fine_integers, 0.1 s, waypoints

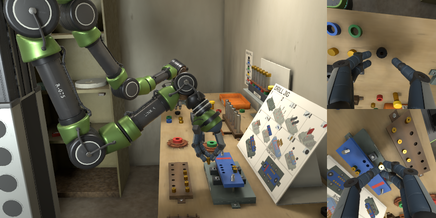R 526 -117 106, 4 -2 -100, -87 50 -4, 2, tips 0 -11 145, 12 11 147, -12 4 145. L 485 656 57, 1 0 -100, 4 100 0, 45, tips 0 32 145, 12 -31 147, -12 -31 147. Base. Camera 372 -987 531, 2 96 -29, 100 -3 -4
52627,-11659,10648,-15633,27001,-603,206,0,-1134,14477,1151,1144,14707,-1152,419,14486,48539,65552,5748,565,31347,-17,4547,0,3202,14531,1152,-3060,14664,-1151,-3051,14658,0,0,0

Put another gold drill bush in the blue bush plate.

59676,-11176,10453,-15475,26725,-1365,0,0,-686,14269,1151,549,14434,-1152,392,14475,48491,65536,5767,707,31341,-30,4600,0,3230,14535,1151,-3036,14660,-1152,-3032,14633,-12,12,-1
